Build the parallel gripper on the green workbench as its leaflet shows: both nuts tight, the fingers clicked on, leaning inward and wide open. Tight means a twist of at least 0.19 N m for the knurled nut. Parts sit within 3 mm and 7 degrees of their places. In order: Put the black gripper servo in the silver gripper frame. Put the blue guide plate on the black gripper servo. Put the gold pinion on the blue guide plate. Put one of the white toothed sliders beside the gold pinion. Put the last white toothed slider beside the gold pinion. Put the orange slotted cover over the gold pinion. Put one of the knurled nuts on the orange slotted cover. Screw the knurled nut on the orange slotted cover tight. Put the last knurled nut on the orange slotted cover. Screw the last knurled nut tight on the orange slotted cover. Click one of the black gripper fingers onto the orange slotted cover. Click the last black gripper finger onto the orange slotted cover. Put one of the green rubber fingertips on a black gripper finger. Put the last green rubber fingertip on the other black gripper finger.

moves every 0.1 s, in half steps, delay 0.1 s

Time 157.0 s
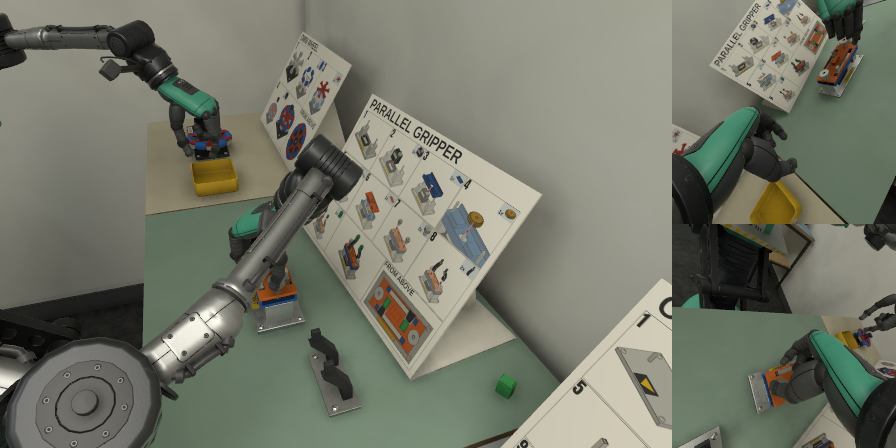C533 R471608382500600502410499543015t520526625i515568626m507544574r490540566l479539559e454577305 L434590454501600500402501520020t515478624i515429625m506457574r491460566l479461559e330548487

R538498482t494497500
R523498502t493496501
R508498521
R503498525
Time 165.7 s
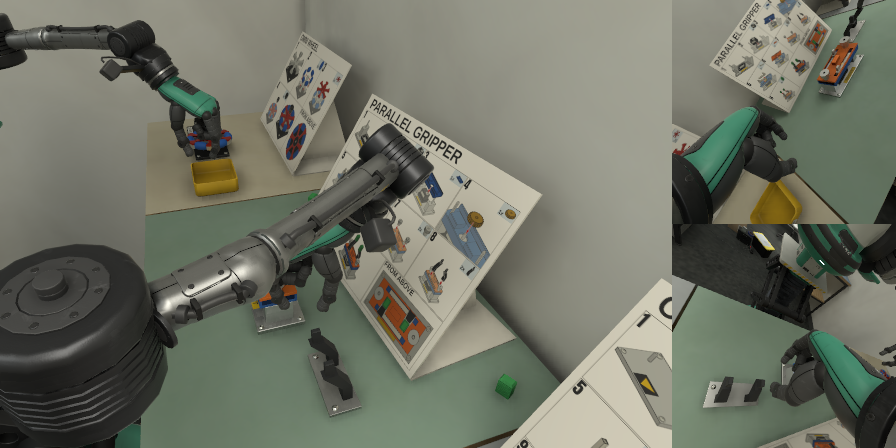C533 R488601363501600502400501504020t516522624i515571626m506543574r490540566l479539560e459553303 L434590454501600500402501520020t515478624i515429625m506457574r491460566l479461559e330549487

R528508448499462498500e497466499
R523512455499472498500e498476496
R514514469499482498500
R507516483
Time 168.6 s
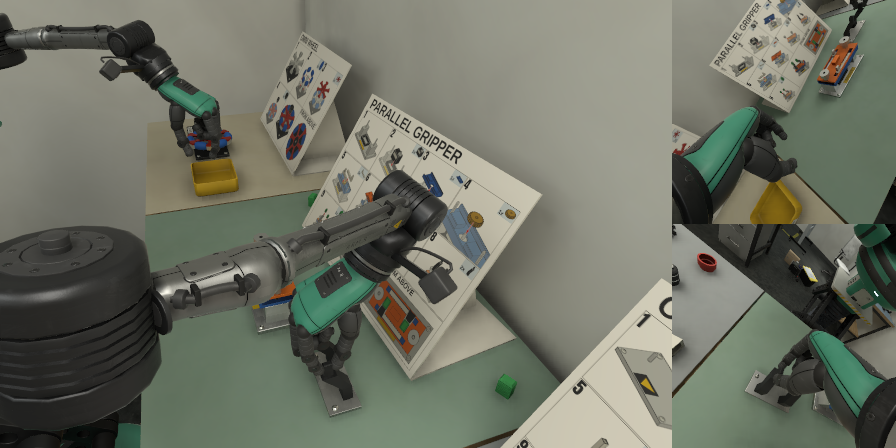C533 R497612348504600500406503466000t515536625i516559626m506544574r490540566l479539559e459550303 L434590454501600500402501520020t515478624i515429625m506457574r491460566l479461559e330548487

Rt503527487i505474487m500500497l501500497
R500496500t503527488i505473488m500500497r500500497
R500478500i505474488m500500497r500500497l501501498
R498460501500504500500m500500497l500501498
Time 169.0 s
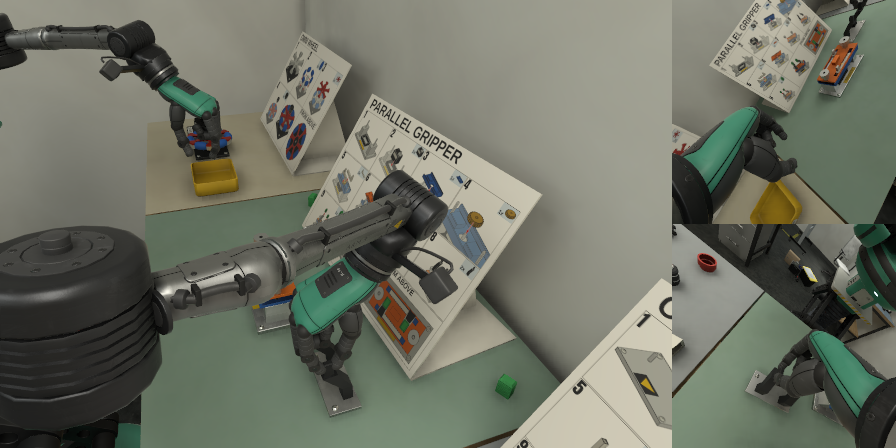C533 R497611348503600500406503466000t515537624i516558626m506544570r490540562l479540556e459550303 L434590454501600500402501520020t515478624i515429625m506457574r491460566l479461559e330548487

R496446506500524500500m500500497r500500497l500500498e498476492
R493440512501544502500m500500497l500500498e498478487
R490440520501556502500e496478482
R485450529501562502500m500500497r500501498l500501498
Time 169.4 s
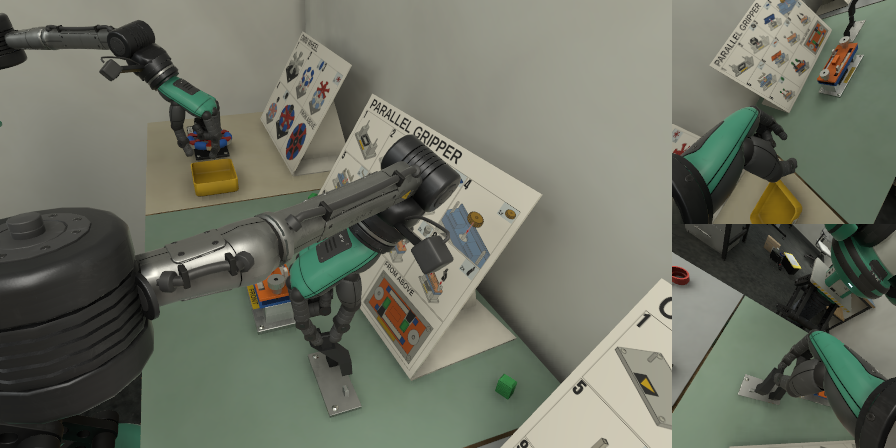C533 R496600350503600500401503488000t515537624i516558626m507544566r490540559l479540553e458546302 L434590454501600500402501520020t515478624i515429625m506457574r491460566l479461559e330548487

R484458537501566502500
R484468539501568502500
R482472540503568501500m500501498r500501499l500501499
R482476540503568501500e486490453
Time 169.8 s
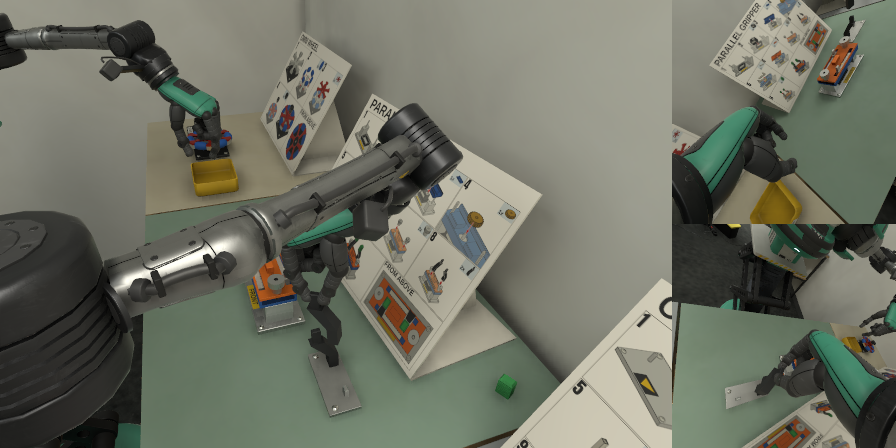C533 R492591358502600498407503537000t515537624i516558626m507544564r490541557l478541552e457543296 L434590454501600500402501520020t515478624i515429625m506457574r491460566l479461559e330548487

R482480540503570501500e483484452
R482484540503570501500r499501499
R482486540504570500500
R480490541504570500500
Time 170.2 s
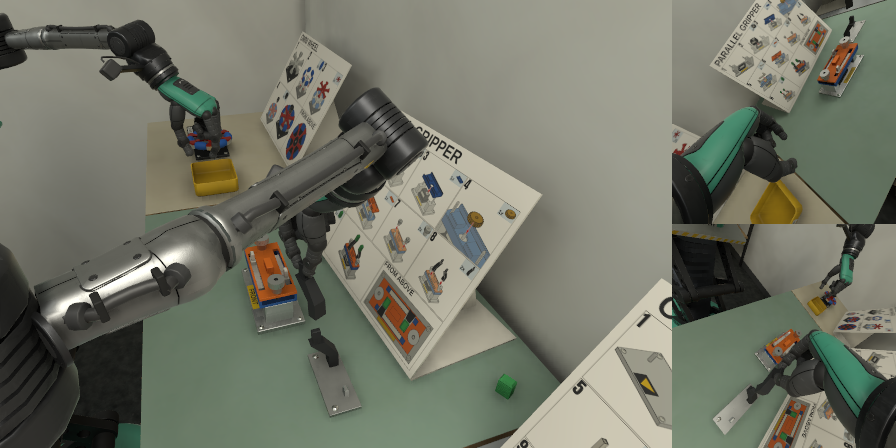C533 R488587367500600498438502579000t515537624i516558626m507545563r490542556l478542551e454541286 L434590454501600500402501520020t515478624i515429625m506457574r491460566l479461559e330548487

R481490543504570498500e478480460
R481492543504570498500
R481494543504570498500
R481496543504570498500
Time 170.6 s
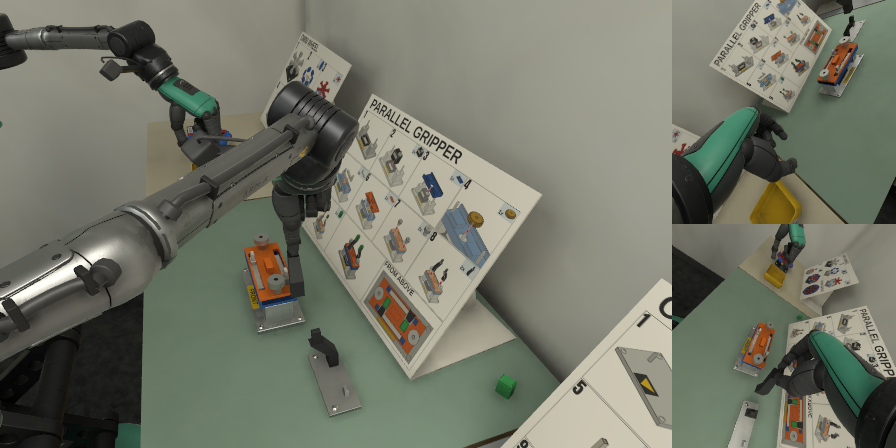C533 R484585376500600499487501599000t515537624i516558626m507545563r490542556l478542551e450537279 L434590454501600500402501520020t515478624i515429625m506457574r491460566l479461559e330549487

R479496544502570499500e491458504
R479498544501568497500e494446519
R478498546501568497500e497440535
R477500549501568497500e501442553
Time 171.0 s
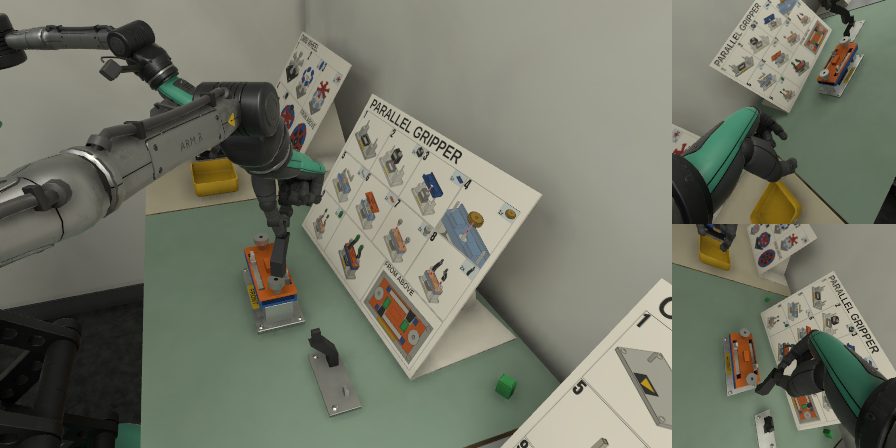C533 R480585385501600500538500592000t515537624i516558626m507545563r490542556l478542551e448529279 L434590454501600500402501520020t515478624i515429625m506457574r491460566l479461559e330549487

R477504549501568497500e505448569
R476506552501568497500e507456583
R477506553501564497500e506462595
R476512552501558497500e504472600
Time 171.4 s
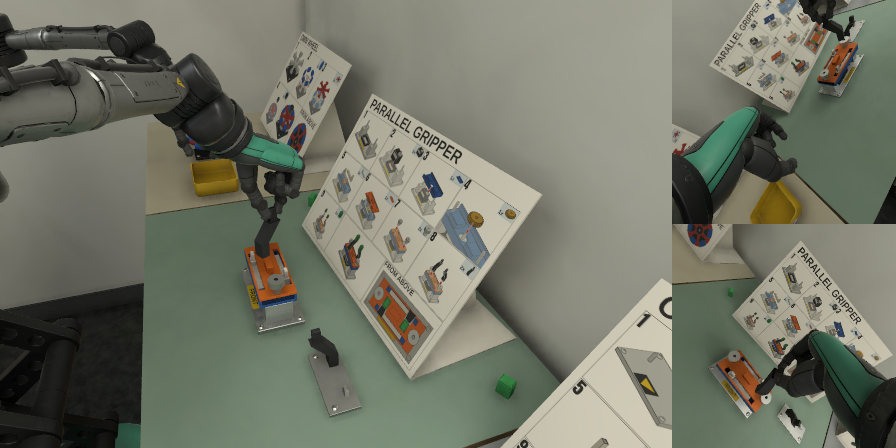C533 R474586396502600500578499562000t515537624i516558626m507545563r490542556l478542551e449518294 L434590454501600500402501520020t515478624i515429625m506457574r491460566l479461559e330549487

R477516545499548498500e502484590
R482520536500536500500e500494573
R490522520500520500500
R495520509500508500500
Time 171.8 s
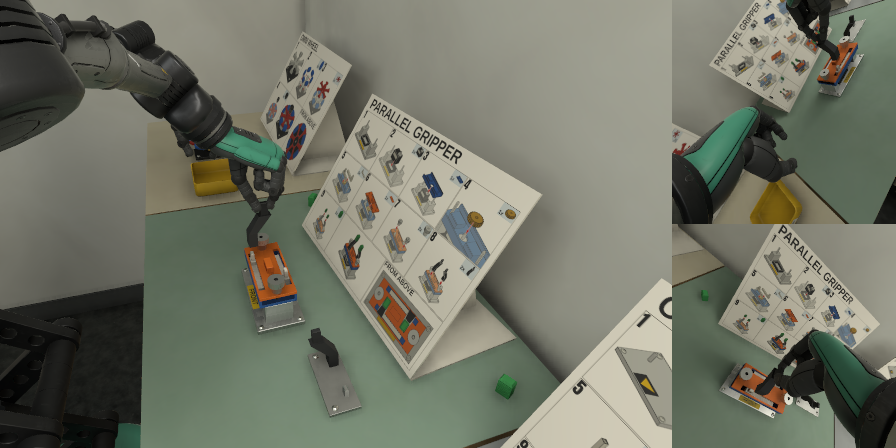C533 R470589404503600499593498536000t515537624i516558626m507545563r490542556l478542551e450514313 L434590454501600500402501520020t515478624i515429625m506457574r491460566l479461559e330548487

R498514501
hold
R498500501
hold
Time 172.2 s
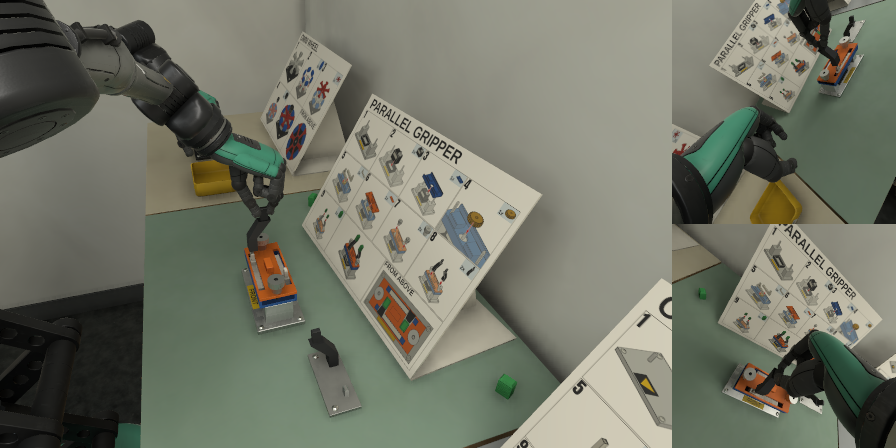C533 R470592405503600499595498532000t515537624i516558626m507545563r490542556l478542551e450515316 L434590454501600500402501520020t515478624i515429625m506457574r491460566l479461559e330548487

hold
hold
R499500498502502499500
R496502497505506497500
R494506496507506496500
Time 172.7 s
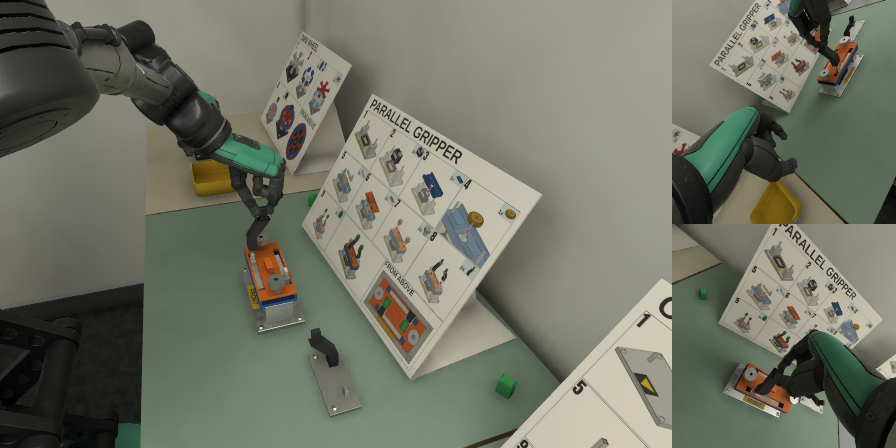C533 R470592405503600499595498532000t515537624i516558626m507545563r490542556l478542551e450515316 L434590454501600500402501520020t515478624i515429625m506457574r491460566l479461559e330548487

R496508497504504498500
R499510498
R500510500
R500510500
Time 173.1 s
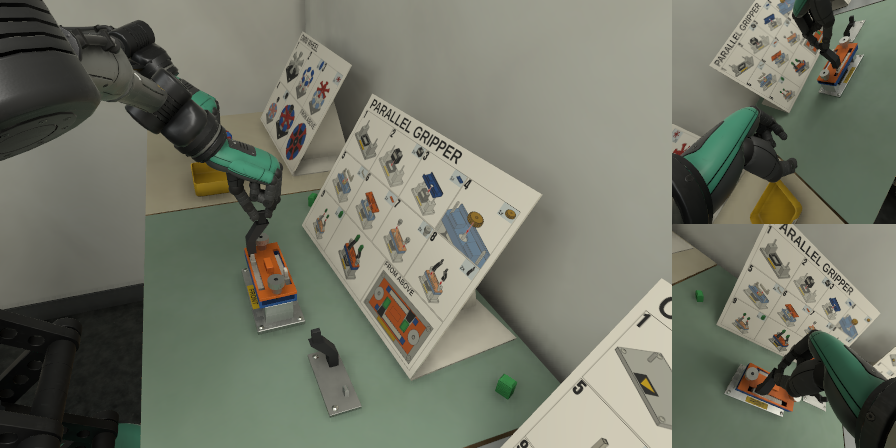C533 R469594405504600502596495529000t515537624i516558626m507545563r490542556l478542551e450515316 L434590454501600500402501520020t515478624i515429625m506457574r491460566l479461559e330548487

R500510500
R500510500
R500510500
R500510500
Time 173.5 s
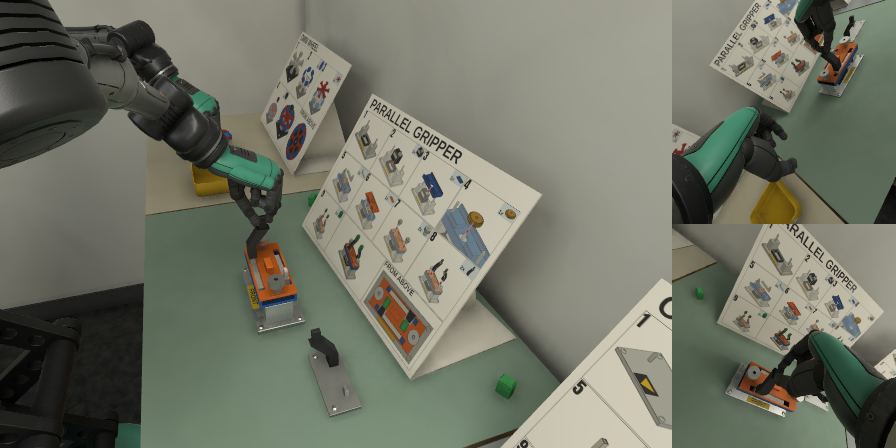C533 R469596405504600502596495529000t515537624i516558626m507545563r490542556l478542551e451517316 L434590454501600500402501520020t515478624i515429625m506457574r491460566l479461559e330548487

R499510498
R499510498
R499512498
R499516498t505526488
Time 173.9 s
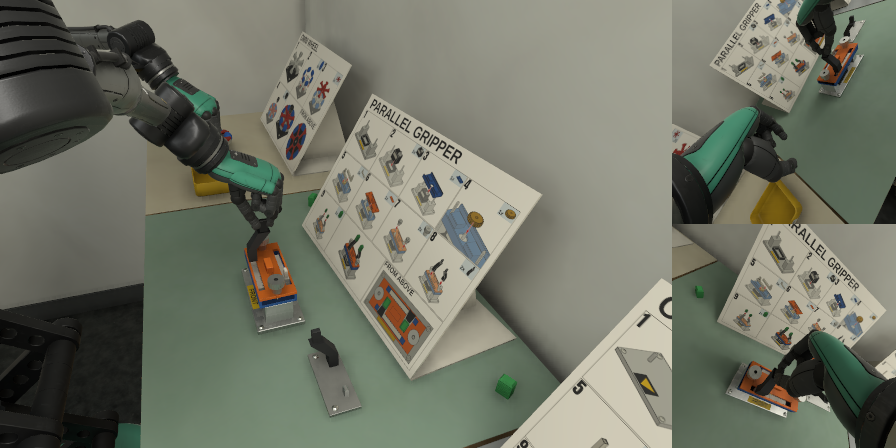C533 R469598405505600502596495529000t515537624i516558626m507545563r490542556l478542551e451517317 L434590454501600500402501520020t515478624i515429625m506457574r491460566l479461559e330548487

R497518499e499500507
R497520499
R496522497t504523491i505472487
R496524495
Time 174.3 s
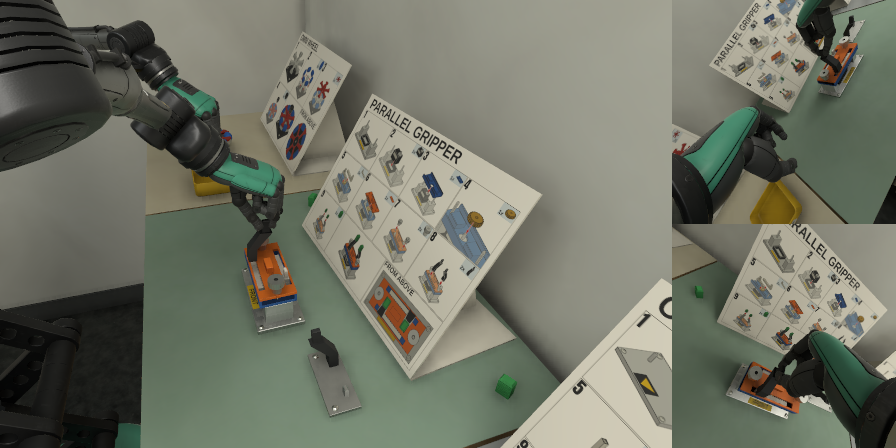C533 R470599405505600503596494529000t515540623i516560626m507545563r490542556l478542551e451517317 L434590454501600500402501520020t515478624i515429625m506457574r491460566l479461559e330549487

R494524496t503523490
R500500500500500500500
hold
hold
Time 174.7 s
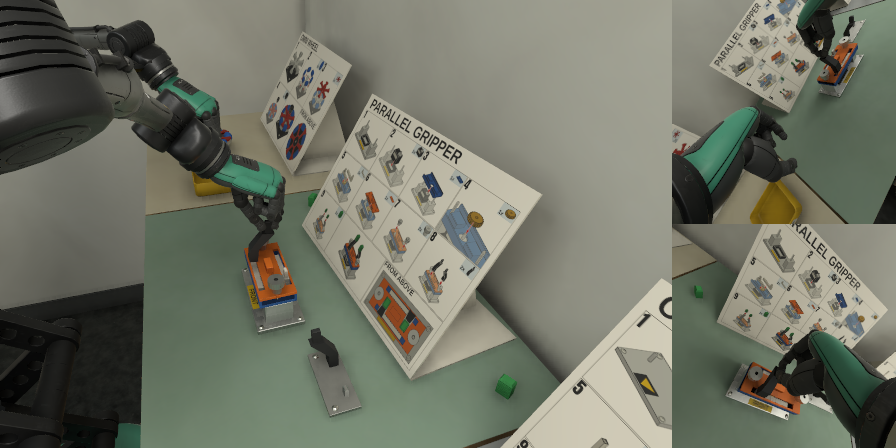C533 R470599405505600503596494529000t514542623i516562626m507545563r490542556l478542551e451518317 L434590454501600500402501520020t515478624i515429625m506457574r491460566l479461559e330549487

hold
hold
hold
hold
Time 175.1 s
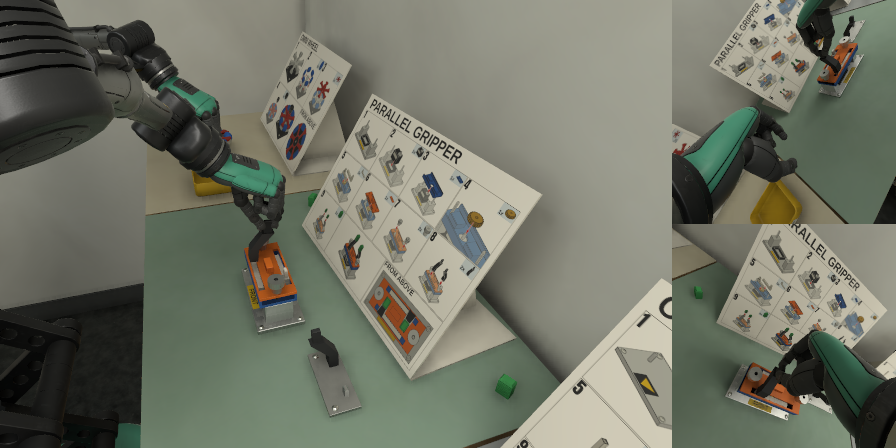C533 R470599405506600503596494529000t514542623i516562626m507545563r490542556l478542551e451518317 L434590454501600500402501520020t515478624i515429625m506457574r491460566l479461559e330549487

R500502500
R500500500
R499498498
R499496498
R500496500
hold
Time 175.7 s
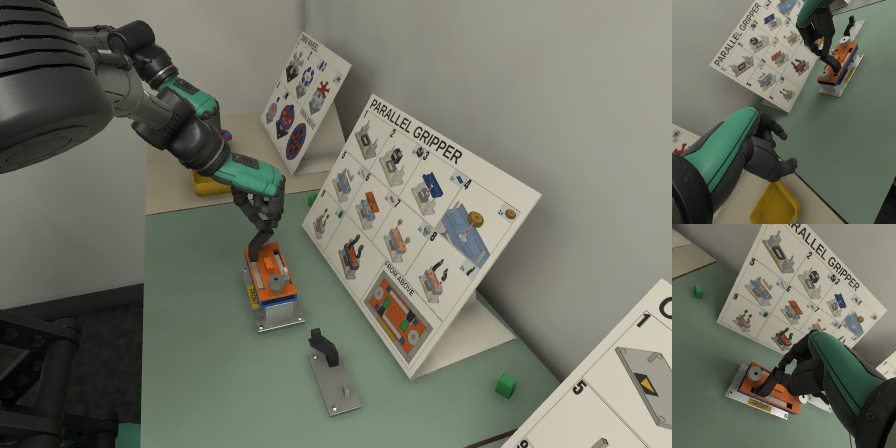C533 R470598405505600503596494529000t514541623i516561626m507545563r490542556l478542551e451517317 L434590454501600500402501520020t515478624i515429625m506457574r491460566l479461559e330549487

hold
R500498500
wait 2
Rt503517493i503479492
Rt501505498i501494498
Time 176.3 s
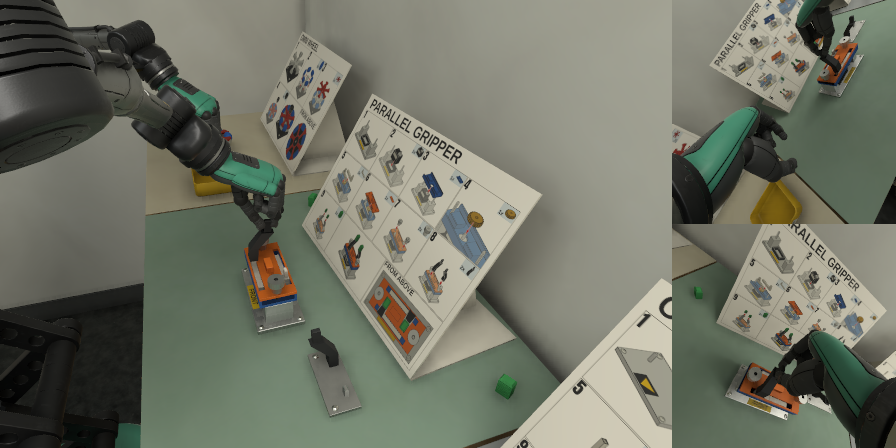C533 R470598405505600503596494529000t514541623i516561626m507545563r490542556l478542551e451517317 L434590454501600500402501520020t515478624i515429625m506457574r491460566l479461559e330549487

Rt500499500i500501500
Rt500499500i500501500
Rt500499500i500501500
Rt500498500i500502500
Rt501492500i500505499m500500502r500499502l500499501
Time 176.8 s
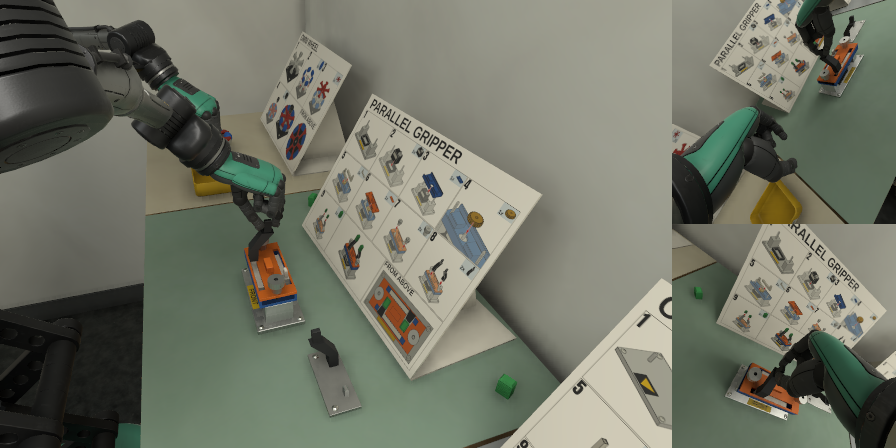C533 R470598405505600503596494529001t514538624i515564627m507545563r490542556l478542551e451517317 L434590454501600500402501520020t515478624i515429625m506457574r491460566l479461559e330549487

Rt501489500i500506499m500499505r500500504l501498503
Rt501491501i500503499m500497506r500499503l501498506
Ri499500500m500499508r500499506l500499504
Rt500498501l500500502
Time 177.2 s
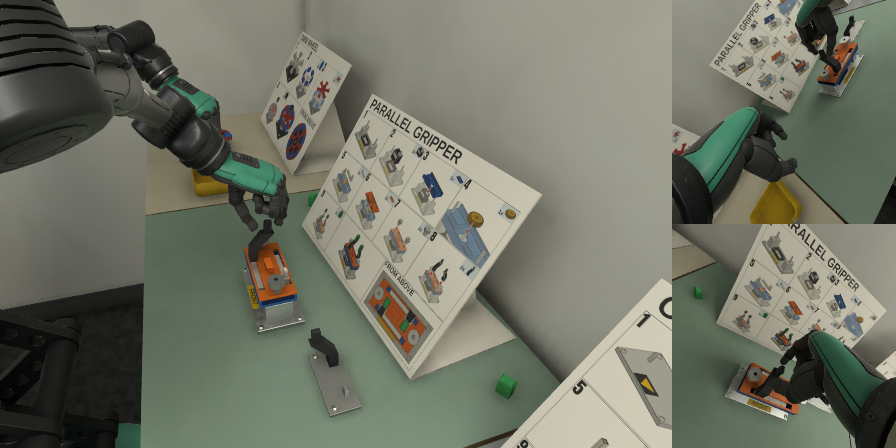C533 R470598405505600503596494529013t515528624i516569625m507543568r490541560l478540555e451517317 L434590454501600500402501520020t515478624i515429625m506457574r491460566l479461559e330549487

Rt500499500r500499505l500500502
Ri500499500m499500502r500500502
Rr500500502
R500498500m500500502l501500501
Rl501500501
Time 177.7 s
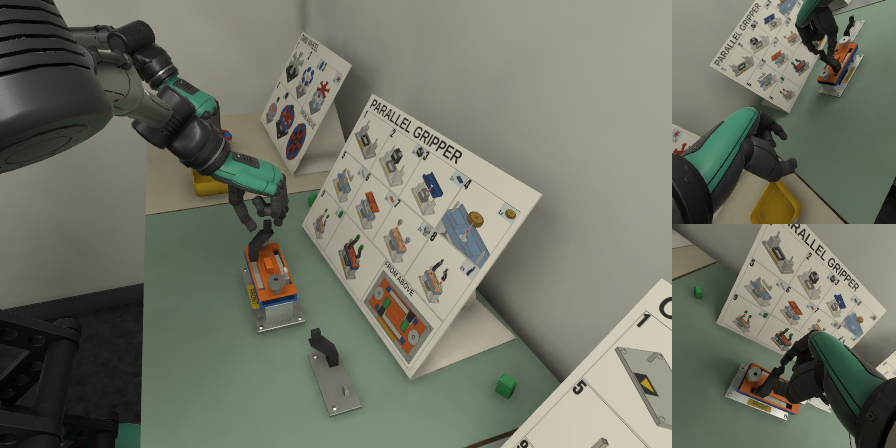C533 R470598405505600503596494529014t515527624i515568626m506543573r490540566l478540558e451517317 L434590454501600500402501520020t515478624i515429625m506457574r491460566l479461559e330549487

R500494500
R500482500l500499501
R501472493
R513474467
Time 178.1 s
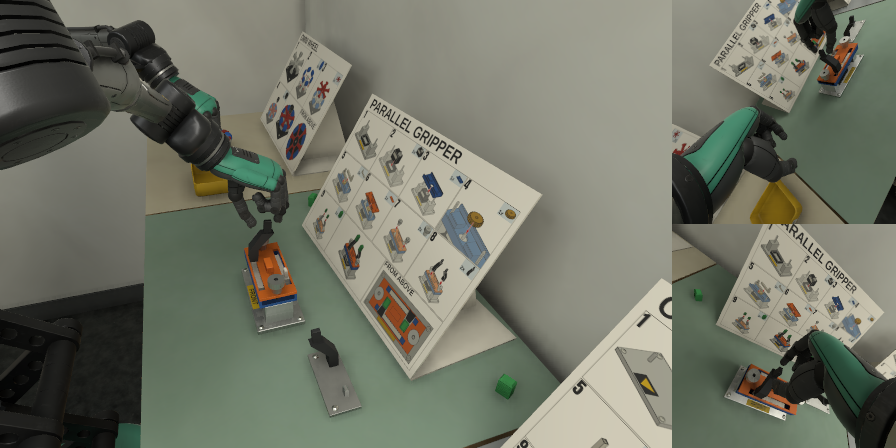C533 R470596405505600503596494529014t515526624i515568626m507543574r490540566l479539559e451517317 L434590454501600500402501520020t515478624i515429625m506457574r491460566l479461559e330549487

R528484439498498501500e495492436
R541498415498496501500e493498417
R545512405e493512408
R547522399498496501500e490522402
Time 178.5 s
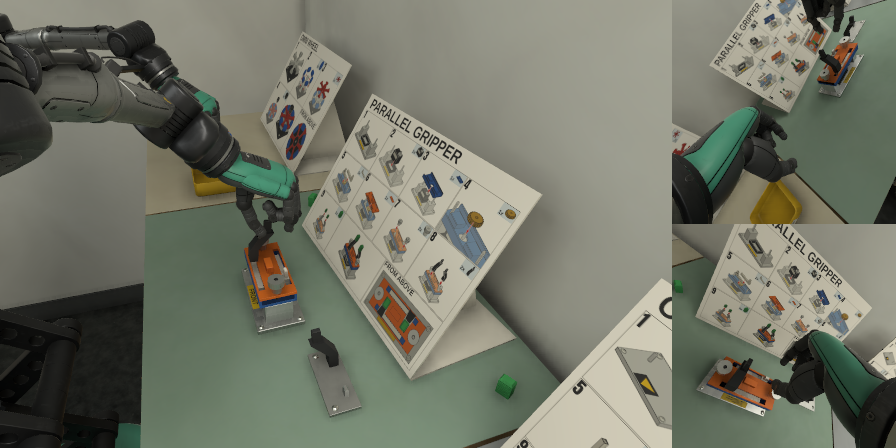C533 R477593391505600502595494530014t515526624i515568626m507543574r490540566l478539559e450515304 L434590454501600500402501520020t515478624i515429625m506457574r491460566l479461559e330549487

R546526402e487532406
R542526408498496501500e487548409
R537528417e486562418
R534526432498498501500e485554432
